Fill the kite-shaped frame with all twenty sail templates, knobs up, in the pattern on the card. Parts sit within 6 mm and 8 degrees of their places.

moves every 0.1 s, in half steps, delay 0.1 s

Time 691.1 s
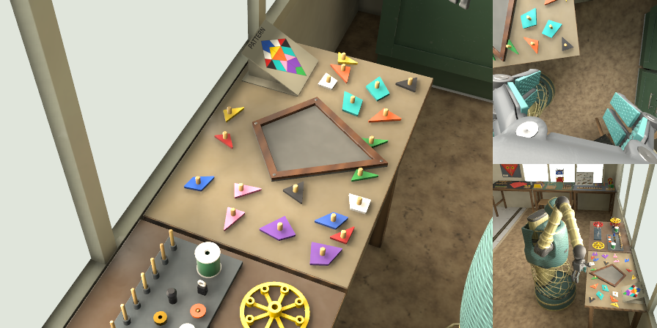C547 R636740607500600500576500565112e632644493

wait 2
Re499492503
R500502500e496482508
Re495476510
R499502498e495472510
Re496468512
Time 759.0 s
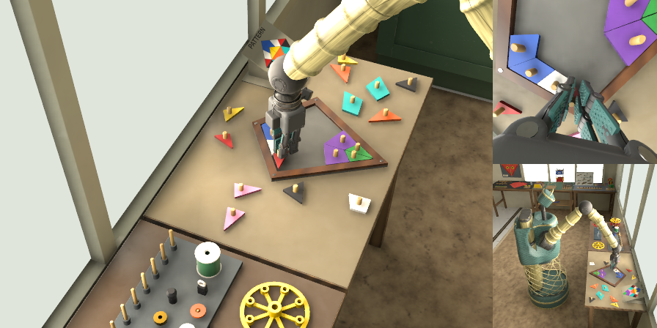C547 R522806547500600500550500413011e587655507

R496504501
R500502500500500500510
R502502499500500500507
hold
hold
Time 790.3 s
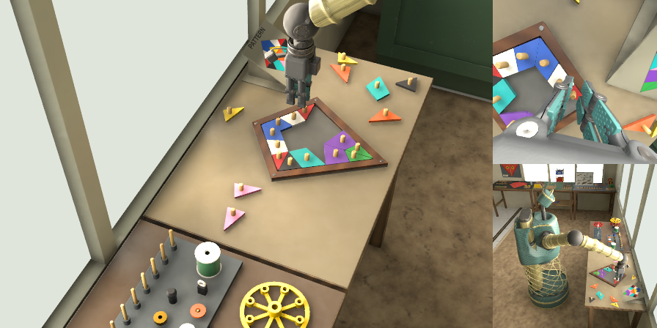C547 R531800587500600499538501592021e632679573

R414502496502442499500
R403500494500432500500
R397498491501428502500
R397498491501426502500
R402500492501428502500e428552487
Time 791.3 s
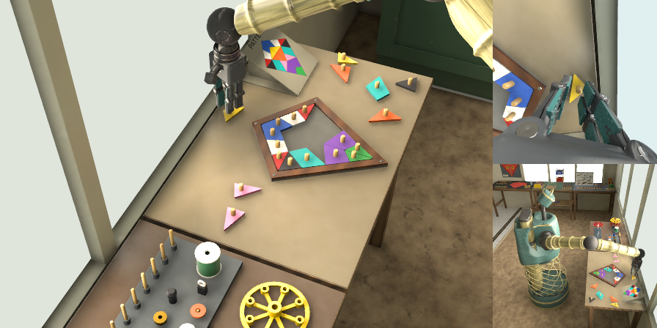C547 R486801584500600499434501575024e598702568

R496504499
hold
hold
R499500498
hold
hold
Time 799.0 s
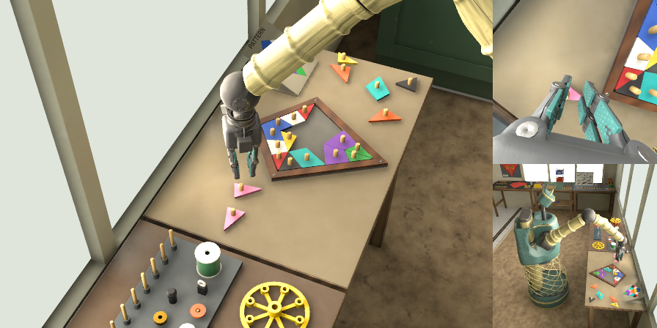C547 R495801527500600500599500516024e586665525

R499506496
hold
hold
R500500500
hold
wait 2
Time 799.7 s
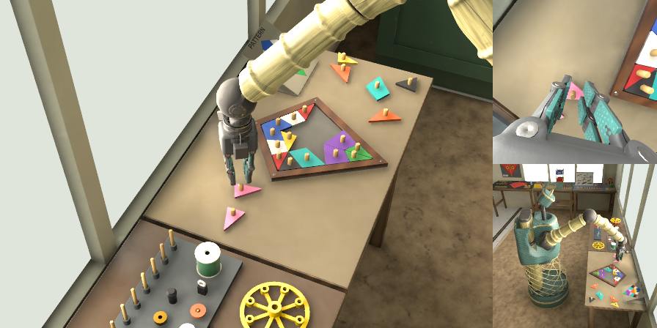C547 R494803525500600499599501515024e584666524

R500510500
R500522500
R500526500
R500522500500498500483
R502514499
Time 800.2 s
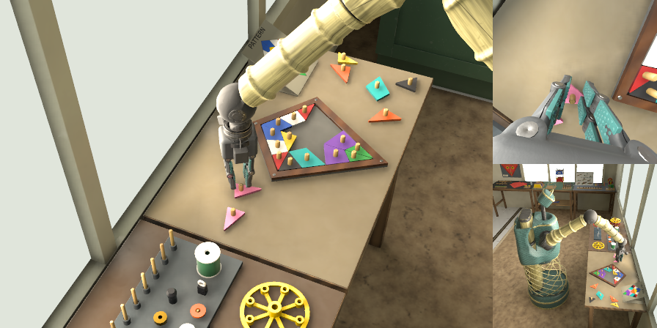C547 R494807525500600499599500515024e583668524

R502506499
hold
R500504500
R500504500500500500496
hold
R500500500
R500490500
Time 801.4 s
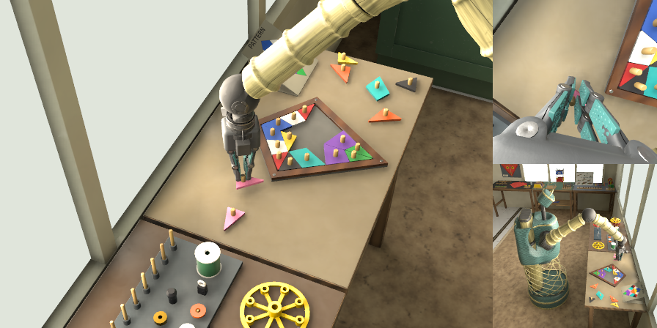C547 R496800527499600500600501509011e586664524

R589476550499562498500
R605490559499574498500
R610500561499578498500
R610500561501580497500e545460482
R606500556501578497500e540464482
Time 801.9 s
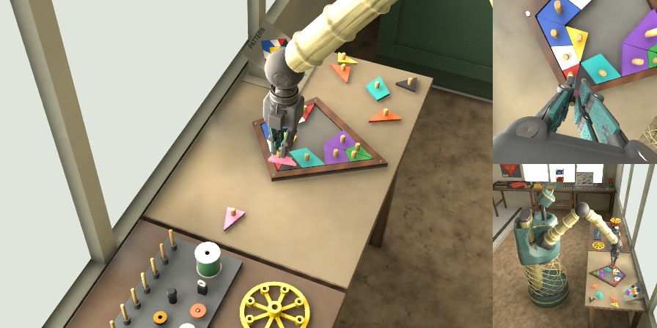C547 R522796541499600499585500448011e600651522

R599500553502572499500e531470481
R578506543502558499500
R559514530499544498500
R534516518499528498500
R516512509501512497500
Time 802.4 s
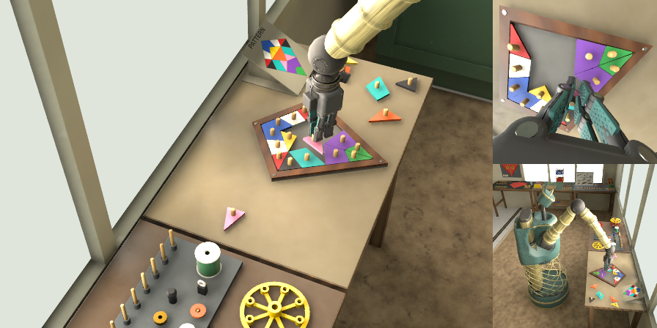C547 R544798553499600499545499410011e608644519

R505506502502504499500
hold
R499500498500500500500
hold
hold
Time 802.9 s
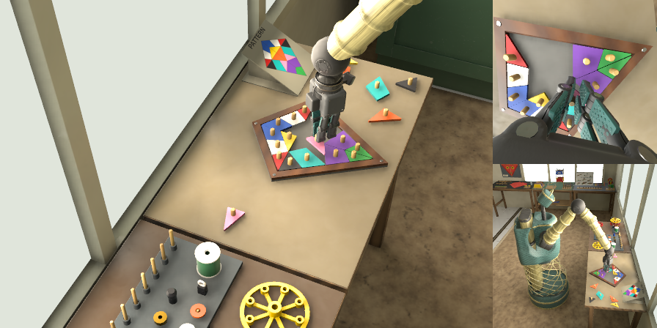C547 R545799554500600500541500409011e607645518

hold
hold
R501514502500498500500
R501530502
R501532502501498502500
R502524499
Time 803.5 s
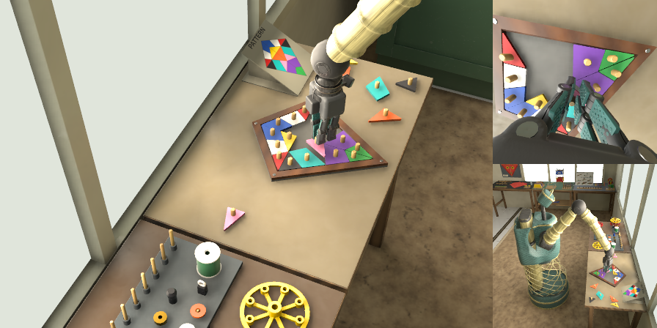C547 R545803554500600500542500409011e605647520

R504514492
R502508489
R501506491
R501502497499500498510
R502500499500500500507
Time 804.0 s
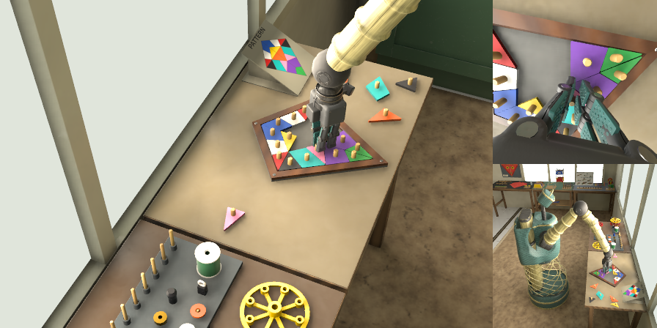C547 R546807552499600500543500410011e603648520

R500500500500500500500
hold
hold
hold
R501484497
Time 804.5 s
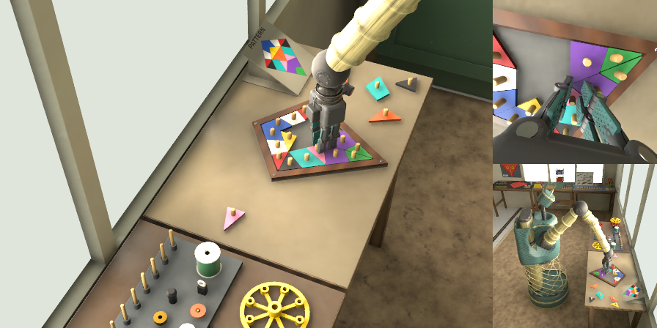C547 R546807553499600500543500410018e603648520

R502468499e521482493
R505462502500502500500e525480493
R511468509500506500506e526482495
R529482524500514500500e524486502
R548492541500522500500e525490512
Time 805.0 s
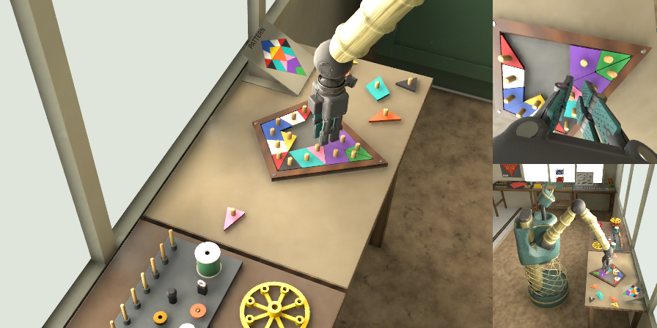C547 R547800553499600500541500409019e608644519

R568498557500530500500e531492521
R580500567500536500500e534494524
R586500570499538498500e534494524
R584500570501538497500e532498525
R584500570502540499500
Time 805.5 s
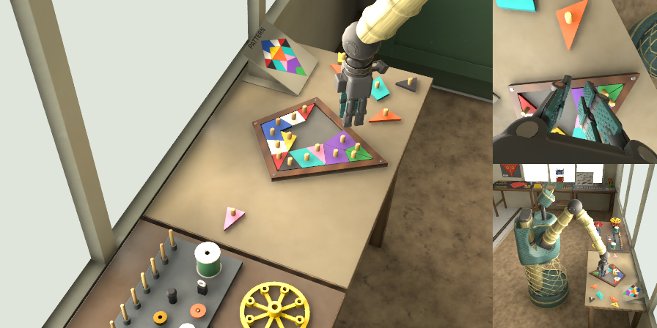C547 R566799569499600499513499401024e617642524

R586500572502540499500
R584498572501540497500
R582498571499538498500
R582500571499538498500e532504531
R584500570502540499500e529506530
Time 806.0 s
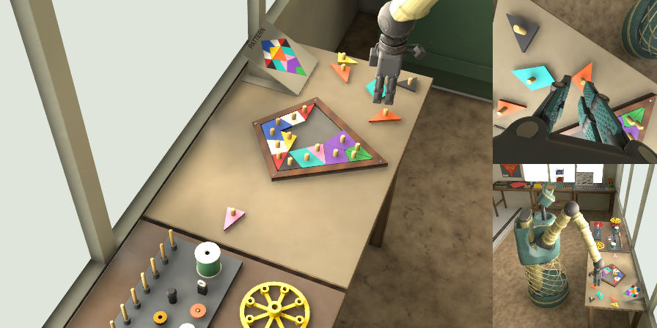C547 R589799588499600499476499403024e626642532

R579500570502538499500e522508526
R571498564501534497500e517510526
R558506552501528497500e511512526
R543514540502522499500e504514524
R527516522500514500500
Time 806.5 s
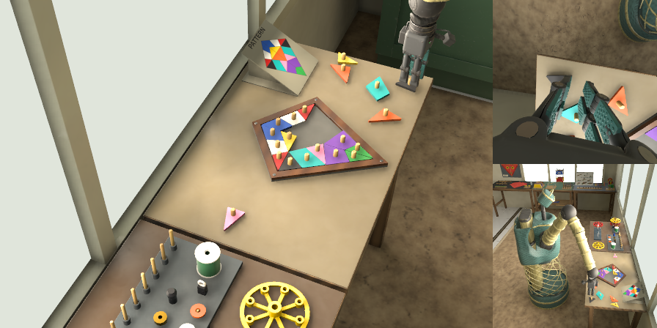C547 R609800606499600499446499416024e633645540

R512512511
R503506503502502499500
hold
hold
hold
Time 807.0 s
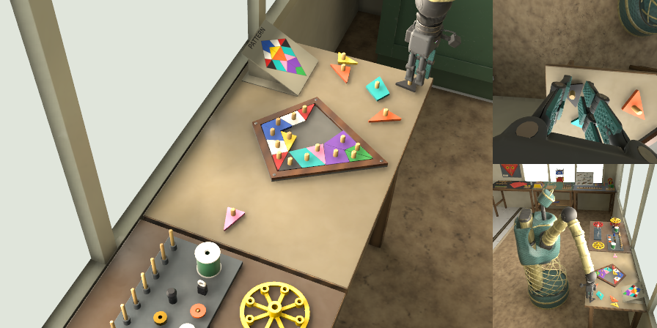C547 R613803610499600500440499420024e633647544

hold
R501512497
R502524499
R502528499
R500522500500500500483
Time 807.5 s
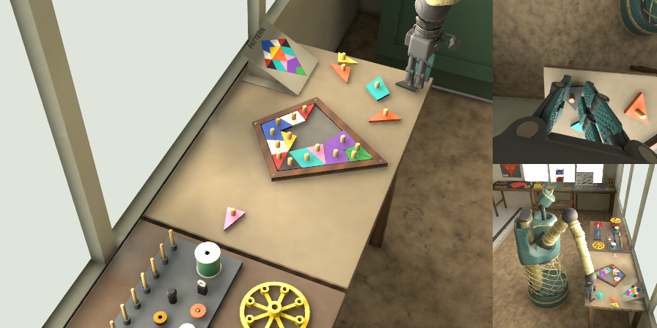C547 R613807610499600500440499420024e633648545

R499512498
R499504498
R502502499
hold
R502502499500500500496
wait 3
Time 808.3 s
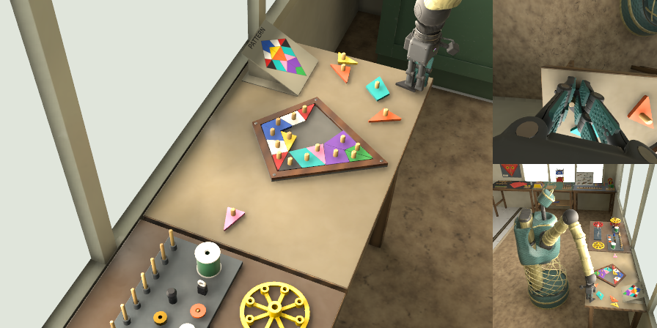C547 R613809610499600500440500420011e632650547

R500488500
R500474500
R499460498e509480476
R499454496e509476471
R496454495499498498500e493478467
R485458494499494498500e478482461
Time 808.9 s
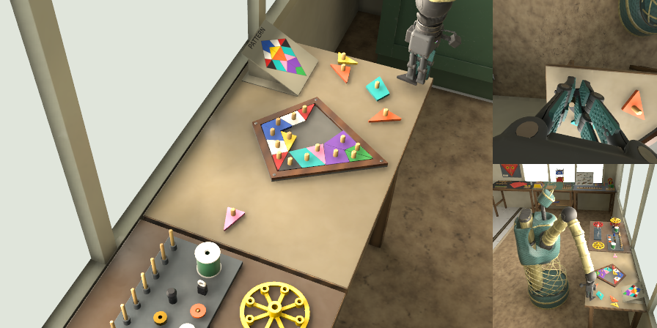C547 R613802609499600500440499420011e634646542

R461474484500486500500e472490467
R438490473500478500500e471496478
R415500462500468500500
R398500457500462500500
R389498454501460502500
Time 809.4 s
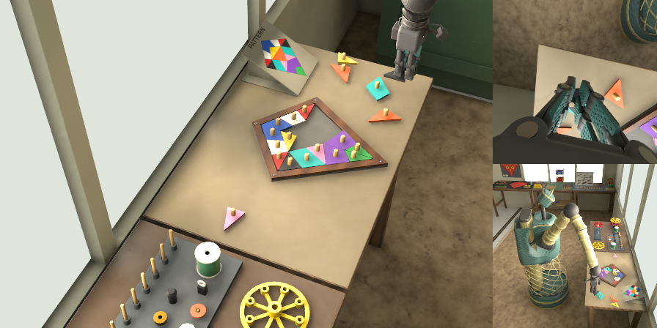C547 R600796604500600500454500411011e626644535

R388498452499460503500e469508485
R389500454499460503500e471510489
R389500454499460503500e467512490
R391500455501460502500e464512489
R396500458501462502500e465514491
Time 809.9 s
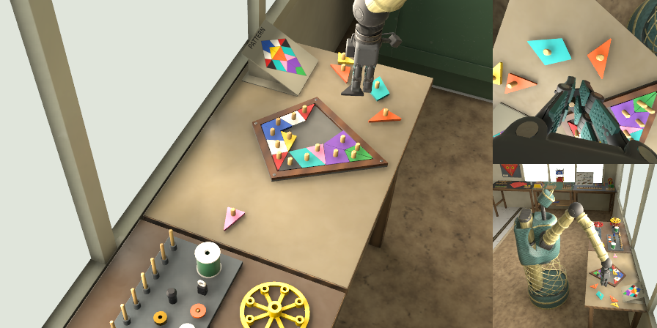C547 R570796592500600500491500400011e615646529

R416506466500470500500e470518498
R438512475498478501500e474518505
R463514485499486503500
R483512493
hold
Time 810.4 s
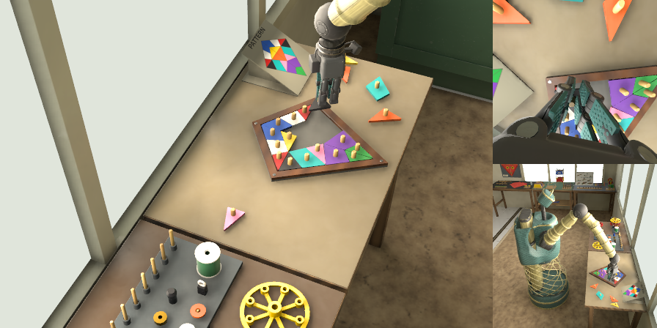C547 R549798584500600500517500401011e606650528

R499502498
hold
hold
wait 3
R500516500500498500500
R501530502503498501500
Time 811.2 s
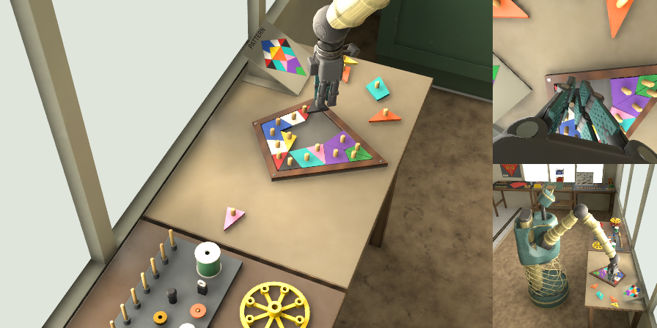C547 R549800583500600500517500401011e605651528

R501532502
R502524499
R501514502
R500508506
R499504504
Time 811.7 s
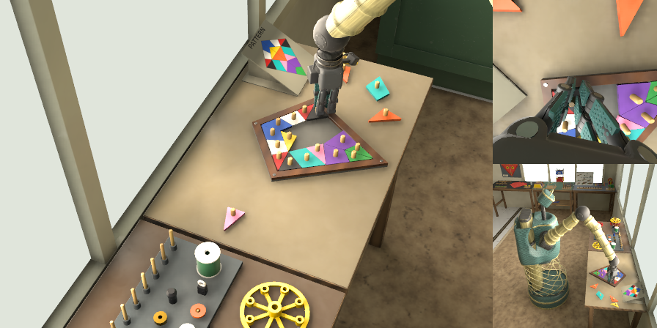C547 R549806584499600501518501402011e602655531

R500502500500500500510
R501500497500500500507
hold
R500500500
hold
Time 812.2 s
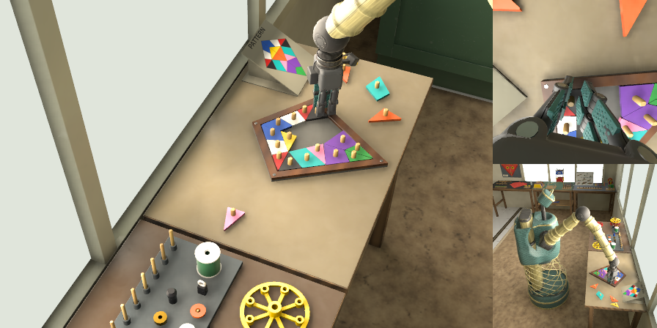C547 R549807584499600501518501402018e602655532

hold
hold
R500482500
R500466500
R503460503500502500500e520480491
R507466514500506500506e518486498
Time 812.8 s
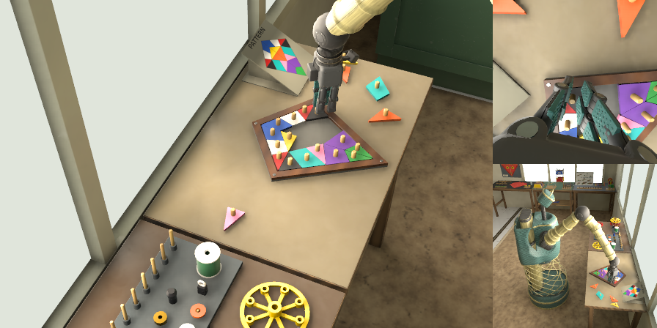C547 R549804585499600501518501402018e603653530

R518482540500518500500e511498509
R527494565500530500500e505510521
R537500589499540498500e503520533
R545500605499548498500
R547500611500552500500
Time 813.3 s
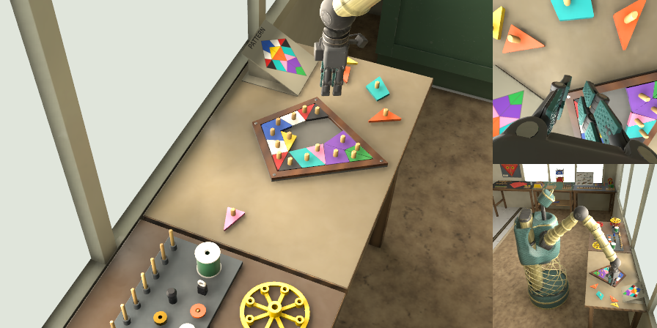C547 R555799598499600500496500400024e607654534

R547500611500552500500
R546500609500550500500e501536544
R542502602502546499500e501538544
R533508584502538499500
R523514562502528499500
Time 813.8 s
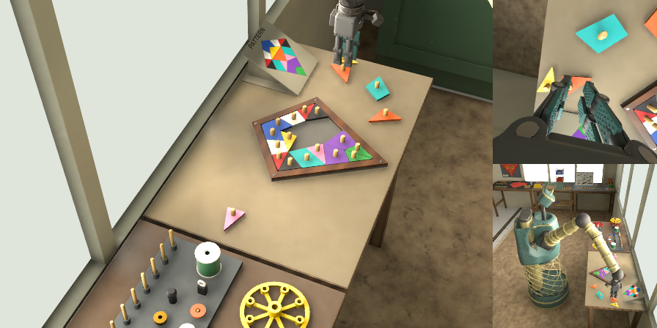C547 R567800628499600499451499413024e607663546

R512514536502518499500
R508512516502508499500
hold
hold
R499498498
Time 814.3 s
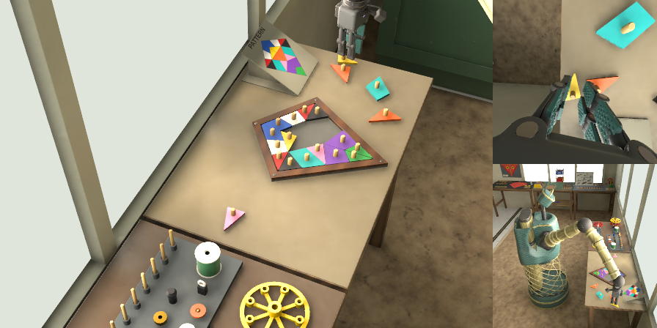C547 R571803638500600500438500421024e605669551

hold
hold
R501510497501502502500
R501522496503502501500
R501524497
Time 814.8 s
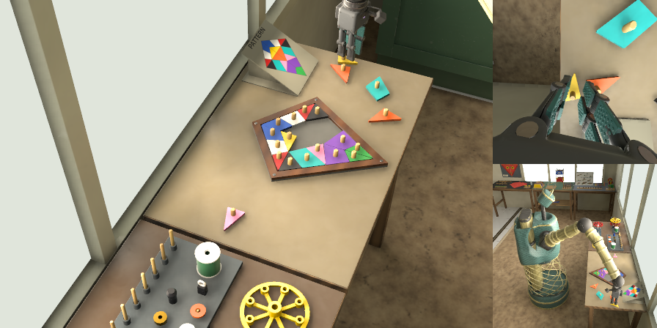C547 R571805638499600500438500422024e605670551

R499520498502500499483
R499512498
R499504498
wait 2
R500500500500498500496
hold
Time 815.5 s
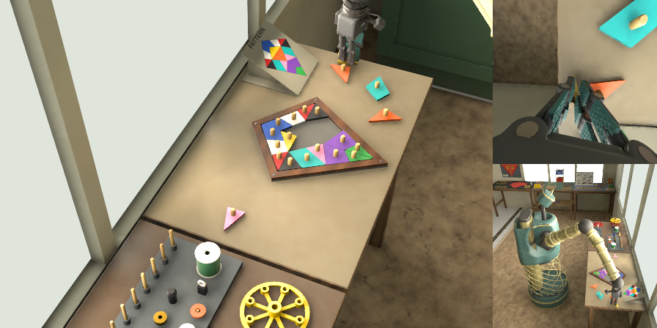C547 R571809637500600501438501422011e604672552

hold
R499486498
R499472498
R497458492500498500500
R493452486500494500500e515470482
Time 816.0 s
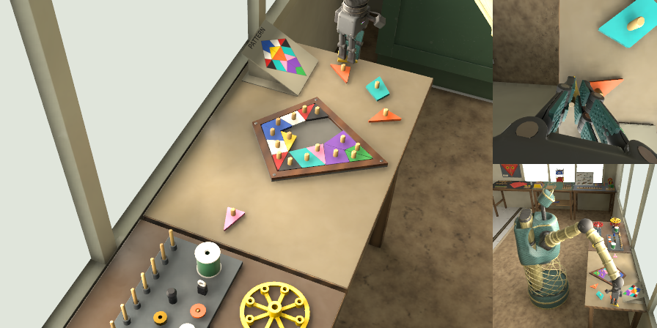C547 R571806638499600501439501421011e604670551

R482454466500482500500
R472462444500470500500
R460478421500458500500
R451490407498450501500
R448498404497448499500e502472468
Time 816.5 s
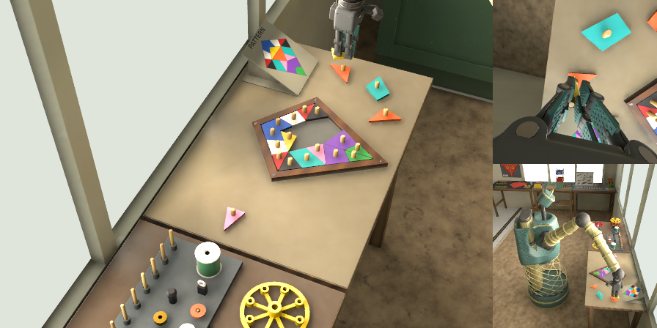C547 R565796626499600502457501410011e607661543

R448500404499448498500e500476470
R445500403500446500500
R444498401498446501500
R445498403498446501500
R443498403498448501500e496488476
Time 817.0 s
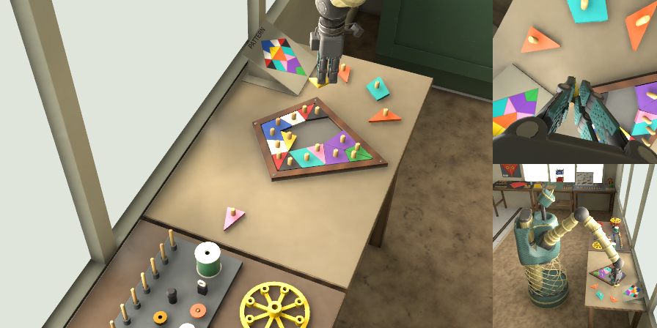C547 R550796599499600501507501400011e606654534

R444498405498450501500e495490479
R448500412500452500500e491494480
R458506428500460500500e489500487
R468514445498470501500e488506496
R481516469498482501500e490508501
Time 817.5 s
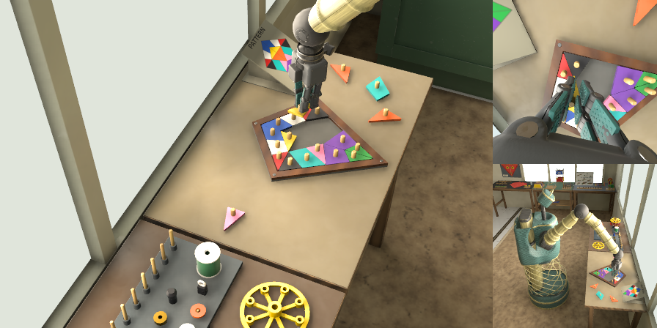C547 R535797575500600501550501413011e603652527

R490512484500492500500e493506505
R498506494e497504503
hold
R500500500
hold
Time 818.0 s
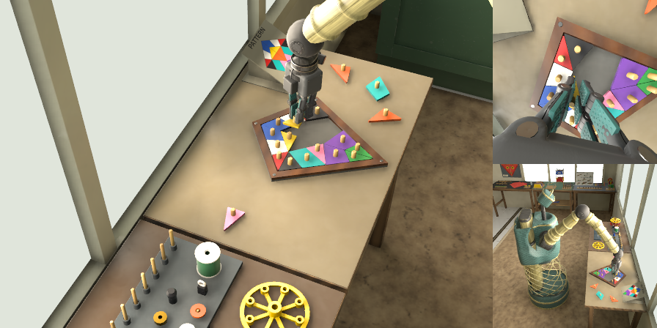C547 R533799571499600500557501418011e601653527

hold
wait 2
R502516499
R502532499500502500500
R502532499
R500524500
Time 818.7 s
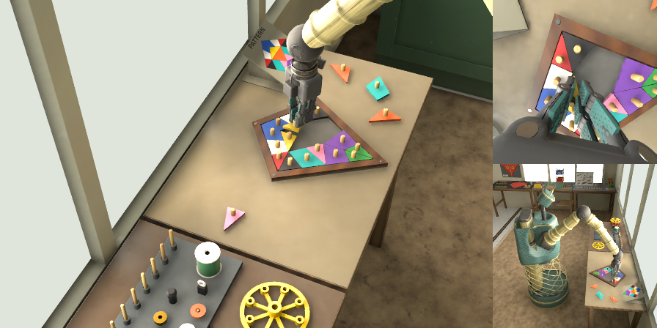C547 R533804571500600500557500418011e599655528

R496514499
R491508499
R494504500
R499502498500500500510
R502500499500500500507
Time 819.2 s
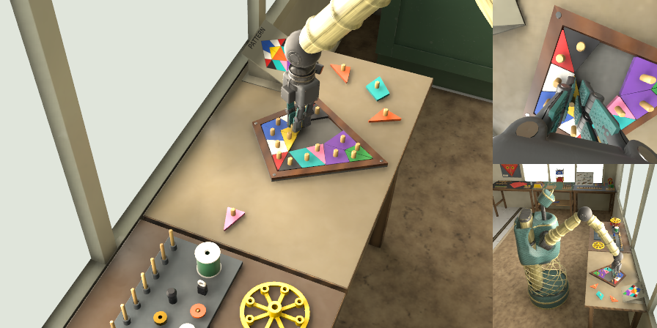C547 R532807571500600500557500418011e597658529

hold
R500500500
hold
hold
R499482498
R500466500
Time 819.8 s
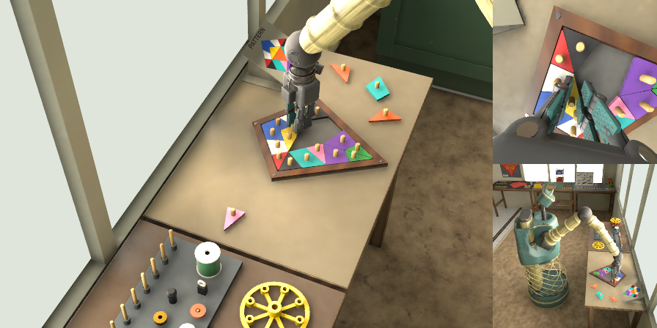C547 R532807571500600500557500418018e597658529

R503460503500502500500
R510466511500508500506
R524480532500520500500
R538494555500532500500e519498519
R553500575500544500500
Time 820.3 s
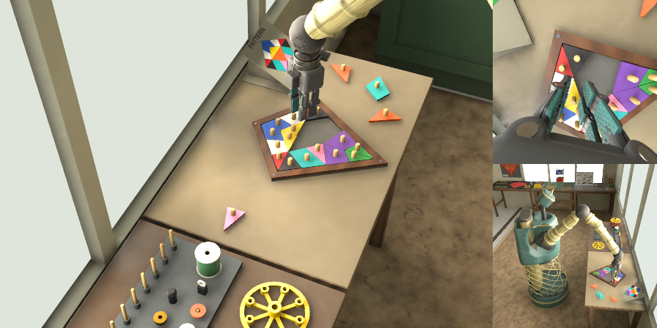C547 R535799576499600500547500412024e601653527

R565500590500552500500
R566498593500554500500
R566498593500556500500e512510530
R566500593500556500500e511514532
R564500594502556499500e506518530
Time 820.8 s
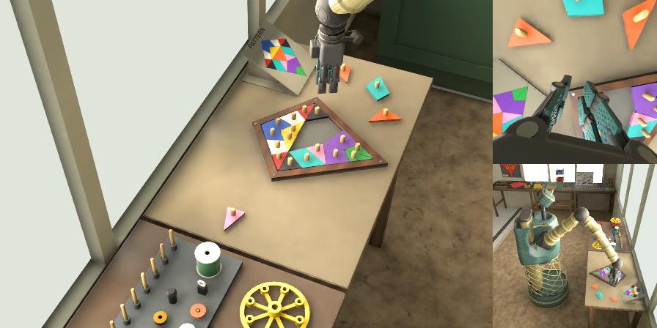C547 R553799601499600499499499400024e606655535

R561500591501554497500e503520528
R555500585502550499500
R545508569502540499500
R535516551500530500500
R519514530500520500500
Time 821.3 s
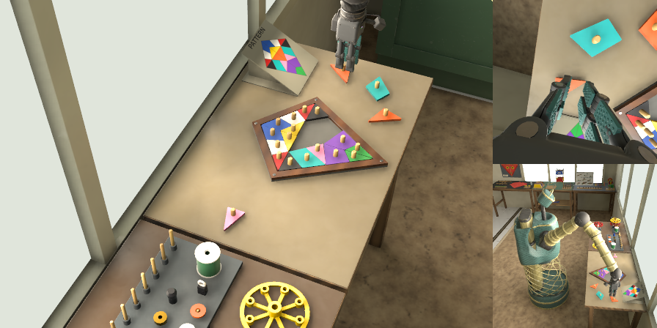C547 R568801623499600500456499410024e607660543

R510510511502510499500
R503506503
hold
hold
hold
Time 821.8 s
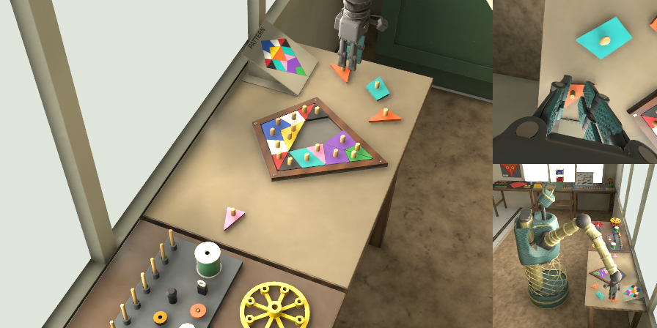C547 R570803626499600500450500414024e606663546

hold
hold
hold
R499480492500496500500
R498464482500492500500
R496468459500478500500
